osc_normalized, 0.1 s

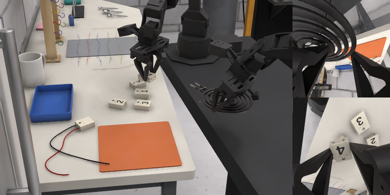R 320 -152 76, 8 -5 -100, 75 66 3, 35. L 192 91 92, 41 -31 -86, 74 66 12, 42. Camera 586 959 639, -20 -85 -49, -97 23 0

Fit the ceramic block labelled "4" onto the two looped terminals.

[-0.141, 0.070, 0.007, 0.003, 0.008, -0.147, 0.26, 0.000, 0.000, 0.000, 0.000, 0.000, 0.000, 0.05]
